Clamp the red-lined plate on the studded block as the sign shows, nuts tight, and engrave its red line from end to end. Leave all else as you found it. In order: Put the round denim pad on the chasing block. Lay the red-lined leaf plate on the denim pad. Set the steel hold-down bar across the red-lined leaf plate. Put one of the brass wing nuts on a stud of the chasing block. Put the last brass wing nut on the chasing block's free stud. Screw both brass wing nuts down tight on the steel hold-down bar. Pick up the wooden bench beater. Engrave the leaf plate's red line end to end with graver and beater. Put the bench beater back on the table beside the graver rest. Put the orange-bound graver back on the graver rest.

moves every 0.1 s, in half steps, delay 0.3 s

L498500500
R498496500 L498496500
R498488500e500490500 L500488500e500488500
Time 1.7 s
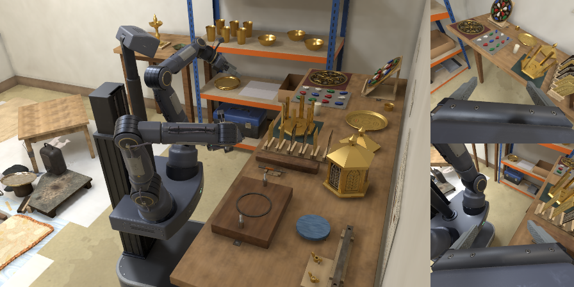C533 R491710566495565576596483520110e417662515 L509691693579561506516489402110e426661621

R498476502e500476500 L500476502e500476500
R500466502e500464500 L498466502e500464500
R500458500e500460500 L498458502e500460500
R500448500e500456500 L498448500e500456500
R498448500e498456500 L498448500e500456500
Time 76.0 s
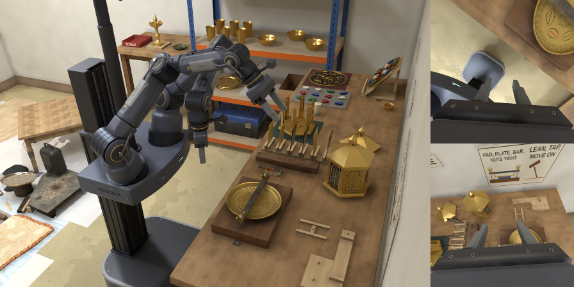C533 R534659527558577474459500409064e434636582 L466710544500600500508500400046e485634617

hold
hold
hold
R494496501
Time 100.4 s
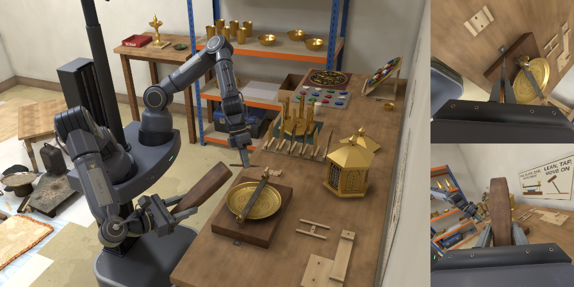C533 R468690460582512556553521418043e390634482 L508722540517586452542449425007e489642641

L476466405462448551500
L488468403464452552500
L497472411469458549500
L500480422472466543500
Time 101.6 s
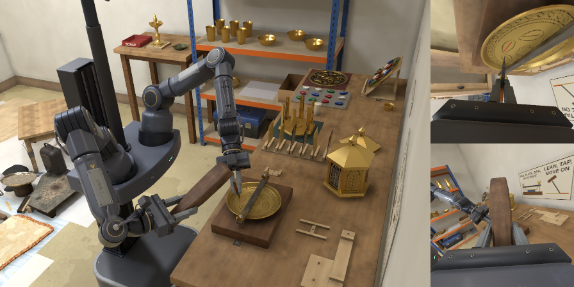C533 R468690460582512556553521418043e390634482 L500718501508561421599484498007e490646617

hold
hold
hold
R503496515 L499502504
R508496530 L499506506500502500500
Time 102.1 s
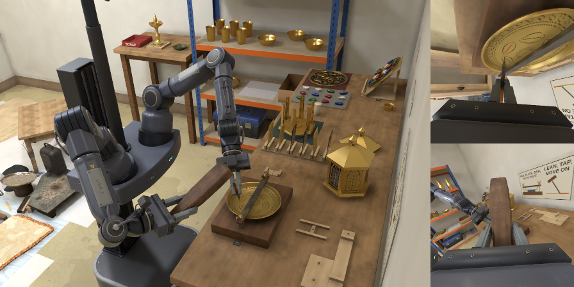C533 R468690460582512556553521418043e390634482 L500719501508561421599484498007e490646616

R513496544500502498500 L499508506
R516498550 L499506504
R513496544
R509496533500500500500
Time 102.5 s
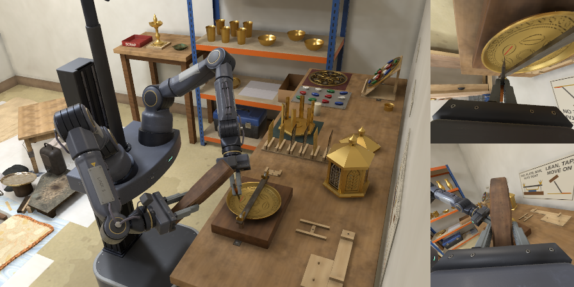C533 R469690465583512555552521417043e389632484 L500720501507561421599484497007e491648617

R504496519
R502498511
hold
hold
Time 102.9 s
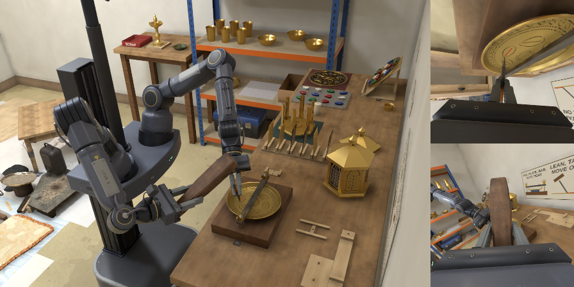C533 R471690471583512555551521417043e389629487 L500720501507561421599484497007e491647617

hold
R498496502
R496496499
L497502503
R501516515497500505500
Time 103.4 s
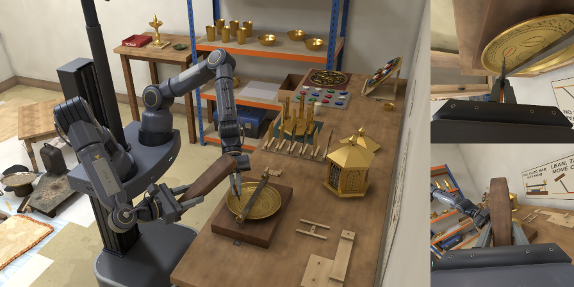C533 R472690472583512555552521417043e389630486 L500720501507561421599484497007e491647617

R519616582478492536500
R530698635462484563500
R515628593475488542500
R494492501500500498500
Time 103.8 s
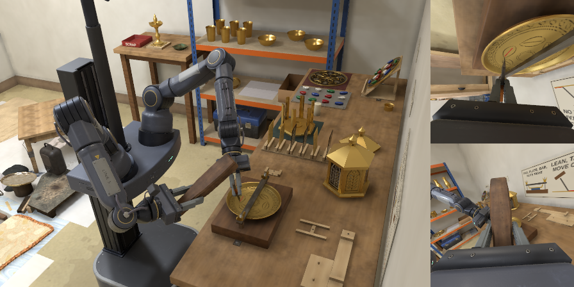C533 R473699477580524555551522416043e391629487 L500720501507561421599484497007e490647616

R482400433517508469500 L499502504
R481374418523510460500
R483386429522508464500 L501500504
R491438465512504480500
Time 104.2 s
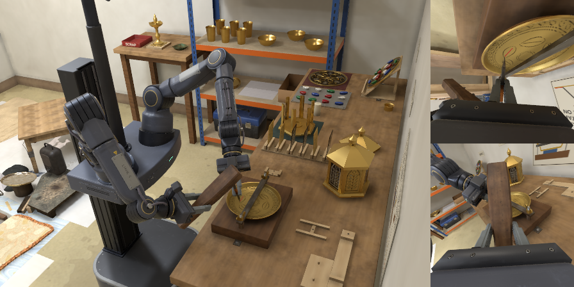C533 R474708483576534555551522417043e393629488 L500720501507561421599484497007e490647617

R514576556487494524500
R528684627465486558500
R515626591475490540500
R494492501498500498500
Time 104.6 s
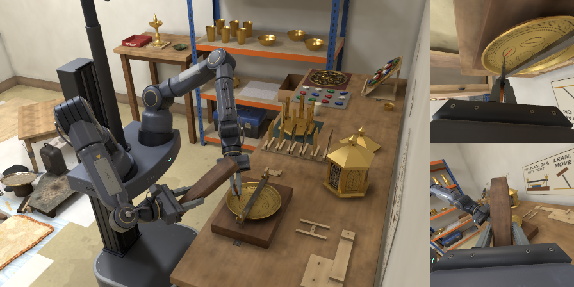C533 R473700477580524555551522417043e391629487 L500720501507561421599484497007e491648617

R481402435517508471500 L497500503
R480374420523510462500
R484386431520508463500
R491438465513504478500
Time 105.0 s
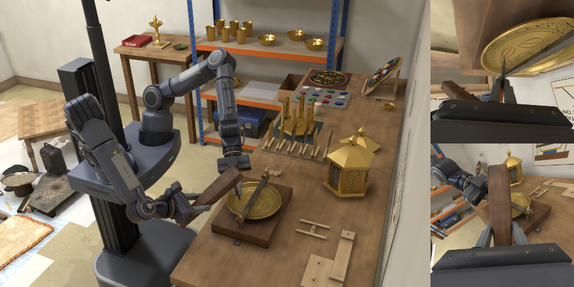C533 R474708483576534555551522417043e393629488 L501720502507561421599484497007e491647617

R512578556487494524500
R528684627465486558500
R517628594475488540500
R495490497500500498500 L499500504
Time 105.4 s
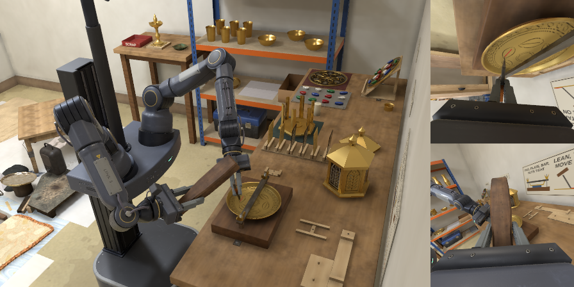C533 R473699477580524555551522417042e391629487 L500720502507561421599484497007e491647617

R480400432517508471500 L497500503
R480374422523510460500 L499500504
R484390433520508465500
R491442465510506482500
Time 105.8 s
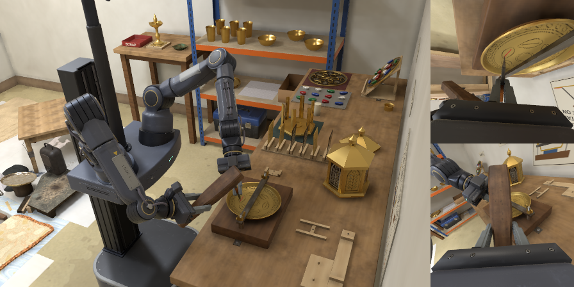C533 R474707483576533556551522417043e393629488 L501720502507561421599484497007e491647617

R513574554487496524500
R528684627467486556500
R517628594475488540500
R493496503498498500500
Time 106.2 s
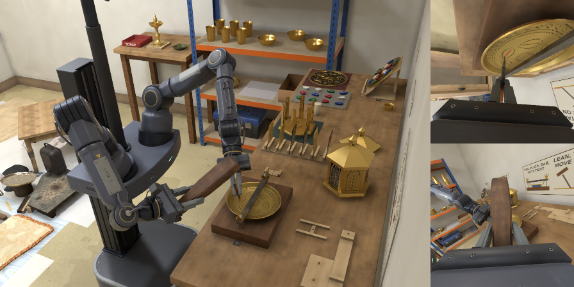C533 R473699477580524555550522416042e391629488 L501720502507561421599484497007e491648618

R480400432517508471500
R479374418523510460500
R484392433520508465500
R488420450516506473500
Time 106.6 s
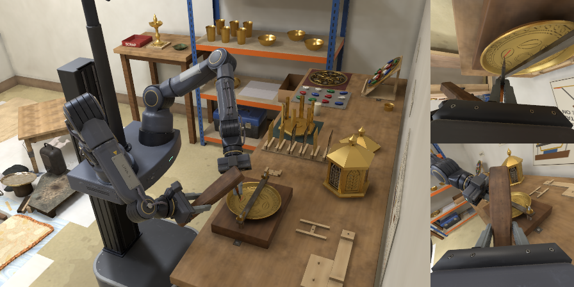C533 R473707483576533555551522417043e393629488 L501720502507561421599484497007e491648618

R496458479
R497484493503502495500
R499496504
hold
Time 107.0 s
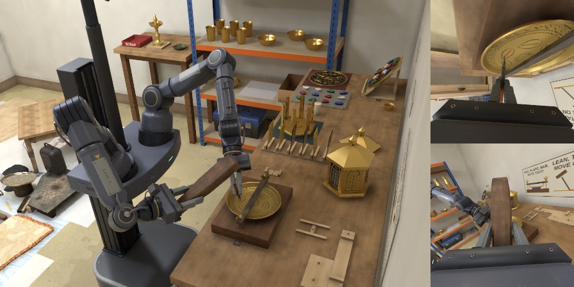C533 R471691472583512554551522417042e389630486 L501720502507561421599484497007e491648618

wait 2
R500498502 L500496502
L500494502
hold
L501496504
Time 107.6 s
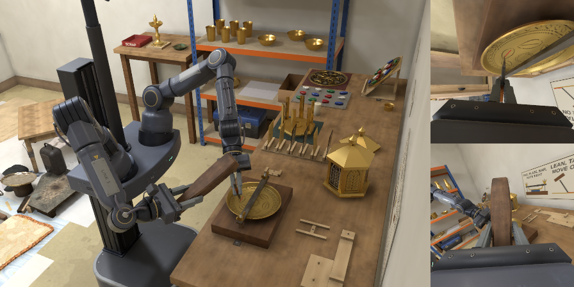C533 R471690472583512554551522417042e389629486 L501720502507561421599484497007e491648618

L501500504
L499502504
hold
R501518515497498505500 L500500502
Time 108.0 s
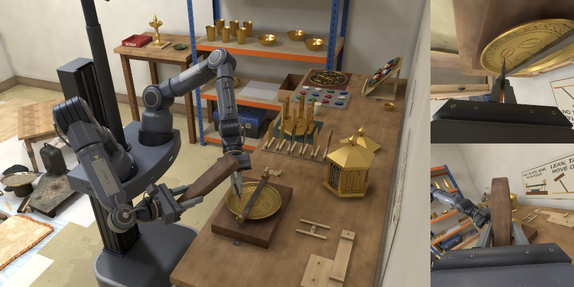C533 R471690472583512554551522417042e389629486 L501720502507561421599484497007e491648618

R519616584478490536500 L500500502
R531696642462484561500
R516622596475488540500
R493488496498500498500 L499500504
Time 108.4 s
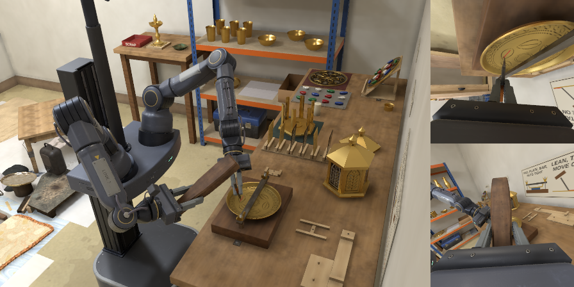C533 R473700478580524555551522417042e391629487 L501721502507561421599484497007e491648618

R480400430517508471500
R479374416523510460500 L497500503
R483390429522508464500
R492442463512506480500
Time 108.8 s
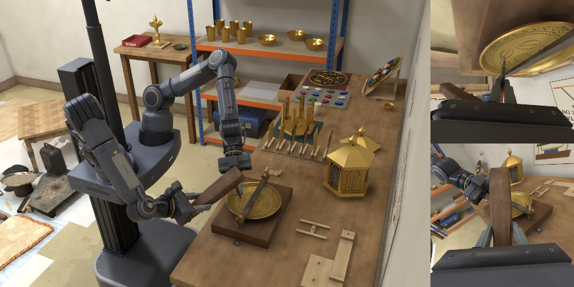C533 R474708484576534555551522417042e393629488 L501721503507561421599484497007e491648618

R516574557487494524500
R531682631465486558500
R517620594475488538500
R492490498498500498500
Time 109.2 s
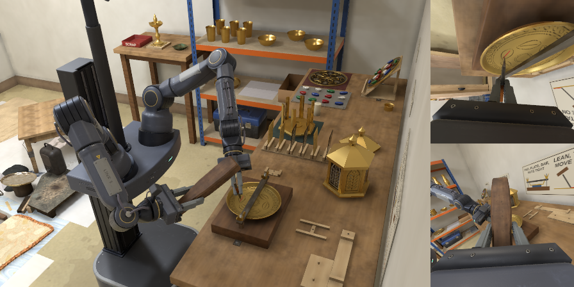C533 R473701478580525555551522417042e391629487 L501721503507561421599484497007e491648618

R478402432517508471500 L497500503
R479376418523510460500 L499500504
R485390429520508463500
R491442465512504480500
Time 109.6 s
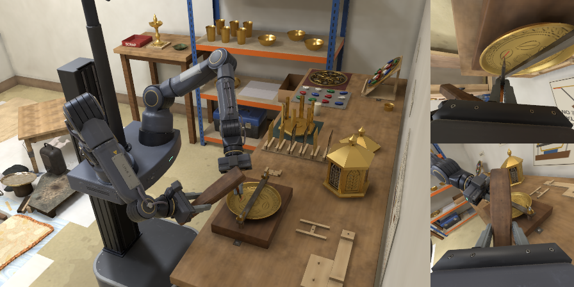C533 R474708484576534555551522417042e393628488 L501721503507561421599484497007e491648618

R514576558487494524500
R529682631465486558500
R518624596475488540500
R494492499498500498500
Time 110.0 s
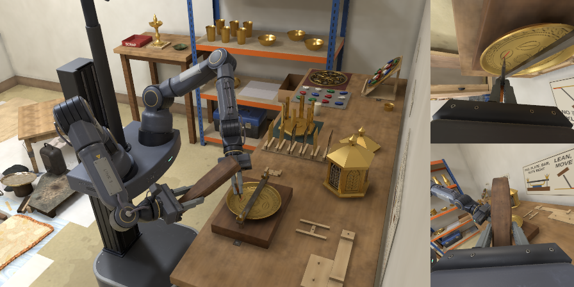C533 R473700478580524555551522417042e391629487 L501721503507561421599484497007e492648619

R480402432517508471500
R477376417523510460500 L496500501
R483388427522510464500
R490440461512506480500 L499500504
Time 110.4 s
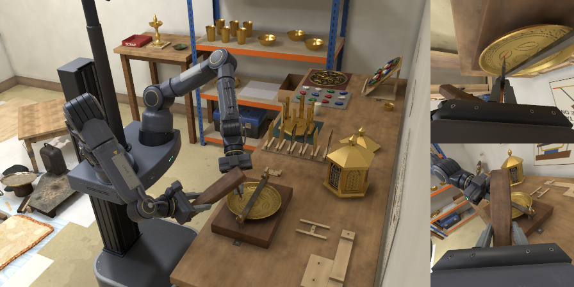C533 R474708485576534555551522417042e393629488 L502721503507561421599484497007e491648619

R514574556487494524500
R529682631465484558504
R518624598475488540500
R494492501498500498500
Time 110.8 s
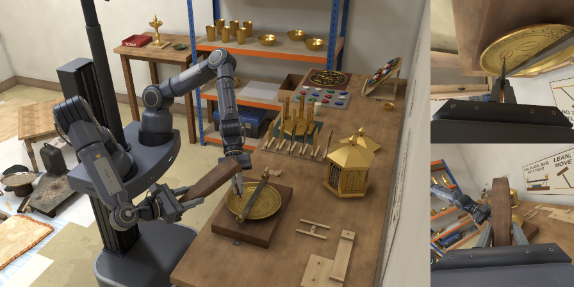C533 R473700478580524555550522416042e391629487 L502721503507561421599484497007e492648619

R480402432517508471500 L498500502
R479376416523510460500 L498500502
R485390429520508463500 L499498504
R492442463512504480500
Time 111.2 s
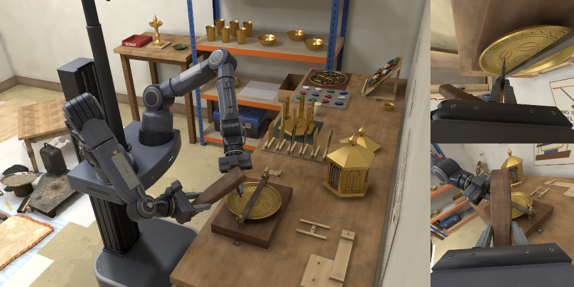C533 R474708484576533555551522417042e393628488 L502721504507561421599484497007e492648619

R514576558487494524500
R529682631465486558500
R516624598475488540500
R492490498498500498500
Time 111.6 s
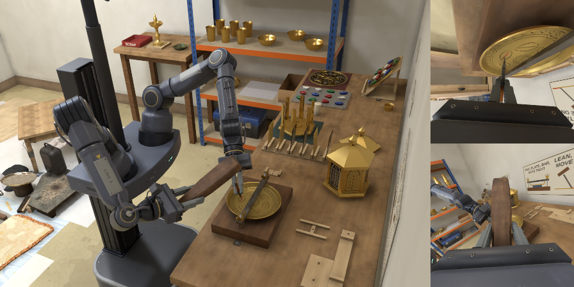C533 R473700478580523555551522417041e391629487 L502721504507561421599484497007e492648619

R478404430517508471500
R477376415523510460500
R481388426522508464500
R488422450516506475500
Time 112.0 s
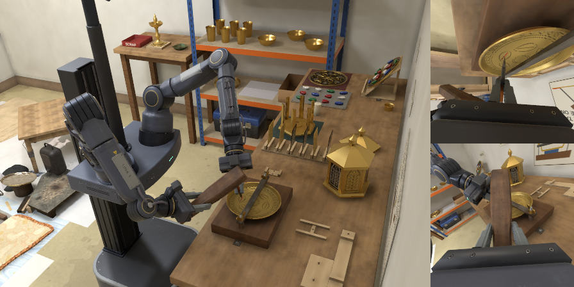C533 R474708485576534555551522417042e393629488 L502721504507561421599484497007e492648619

R495458476507504485500
hold
hold
hold
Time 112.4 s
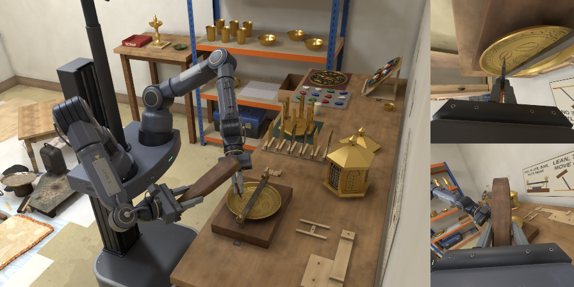C533 R471691473583512554551521417041e388629486 L502721504507561421599484497007e492648619

R501498504 L500500502
R501498506 L501500504
hold
R502516517497498505500
R521614584480490537500 L500500502
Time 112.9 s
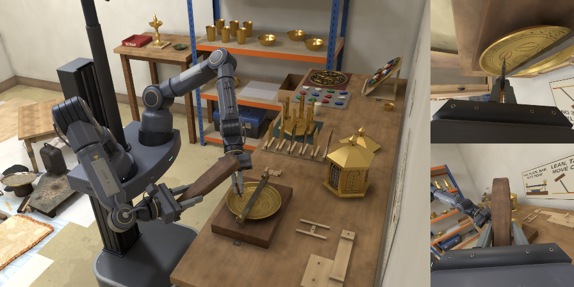C533 R471691473583512554551521417041e388629486 L502721504507561421599484497007e492648620

R531696642464484564500
R516624596475488540500
R493492503498498500500
R478400430517508471500 L497500503
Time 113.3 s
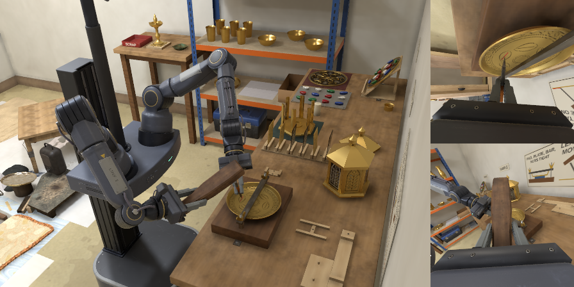C533 R475712488574537555551523417042e395629488 L502721504507561421599484497007e492649620

R477376415523510460500 L497500503
R483390427520510463500
R492440463512506480500
R514572556487494522500
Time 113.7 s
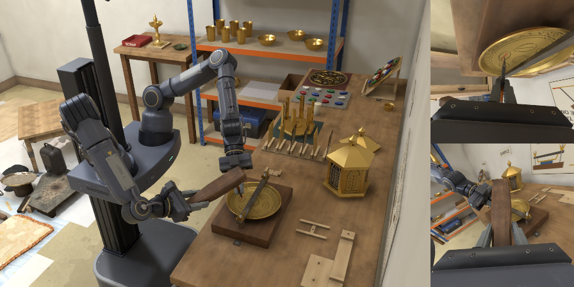C533 R472701480579525555551521417041e391629488 L502721504507561421599484497007e492649620

R529682631465484556500
R519622594475488540500
R495496505498500500500
R480402432517508471500 L499500504
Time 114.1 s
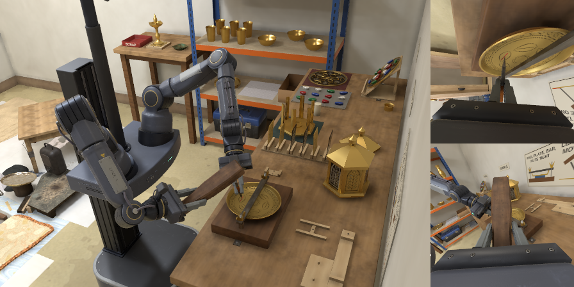C533 R475712488575537555551522417041e394629488 L502721504507561421599484497007e492649620

R477376415525510460500
R484392431520508465500
R492440463511506480500
R514576558487494524500
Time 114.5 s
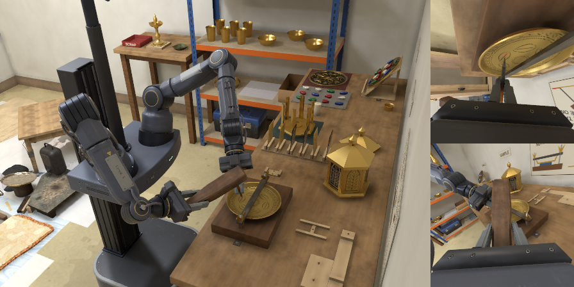C533 R473701481579525555551522417041e391629488 L502721505507561421599484497007e492649620

R529682631467486558500
R517622594475488540500
R494490501498498498500
R480402432517508471500 L497500503
